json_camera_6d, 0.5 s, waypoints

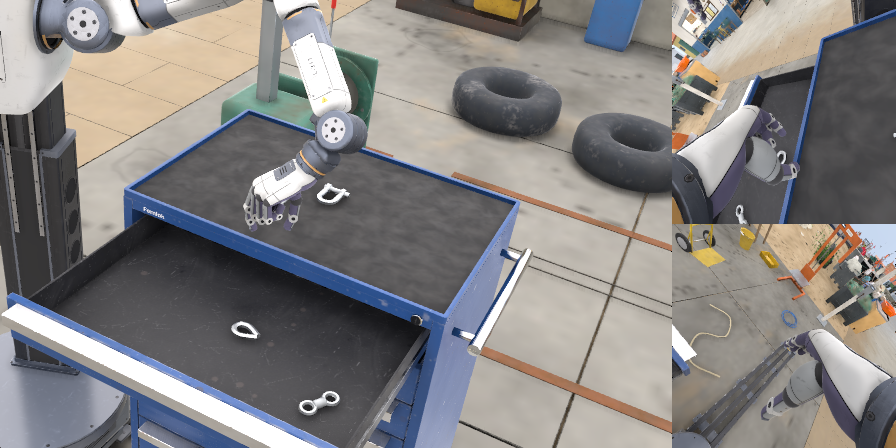R -670 -118 1197, -12 83 55, -10 54 -84, 96, tips 15 -12 123, 21 106 124, 4 106 125, -13 107 122, -28 104 102. L -117 0 1468, -12 82 56, 97 -3 24, 30, tips 15 -16 124, 15 -78 125, 6 -44 74, -10 -40 66, -22 -39 59. Base. Camera 1835, 12 -83 -55
{"right": {"position": [-0.670, -0.118, 1.197], "rotation": [0.988, 0.153, -0.024, -0.103, 0.540, -0.835], "gripper": 0.096, "thumb": [0.015, -0.012, 0.123], "index": [0.021, 0.106, 0.124], "middle": [0.004, 0.106, 0.125], "ring": [-0.013, 0.107, 0.122], "little": [-0.028, 0.104, 0.102]}, "left": {"position": [-0.117, 0.000, 1.468], "rotation": [-0.214, -0.570, 0.793, 0.970, -0.026, 0.243], "gripper": 0.030, "thumb": [0.015, -0.016, 0.124], "index": [0.015, -0.078, 0.125], "middle": [0.006, -0.044, 0.074], "ring": [-0.010, -0.040, 0.066], "little": [-0.022, -0.039, 0.059]}, "base": [0.000, 0.000, 0.000]}

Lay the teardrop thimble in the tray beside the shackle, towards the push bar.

{"right": {"position": [-0.669, -0.118, 1.197], "rotation": [0.988, 0.153, -0.023, -0.103, 0.540, -0.835], "gripper": 0.096, "thumb": [0.015, -0.012, 0.123], "index": [0.021, 0.106, 0.124], "middle": [0.004, 0.106, 0.125], "ring": [-0.013, 0.107, 0.122], "little": [-0.028, 0.104, 0.102]}, "left": {"position": [-0.151, 0.117, 1.414], "rotation": [-0.573, -0.508, 0.644, 0.811, -0.237, 0.534], "gripper": 0.030, "thumb": [0.015, -0.016, 0.124], "index": [0.015, -0.078, 0.125], "middle": [0.006, -0.043, 0.074], "ring": [-0.010, -0.040, 0.065], "little": [-0.021, -0.040, 0.059]}, "base": [0.000, 0.000, 0.000]}
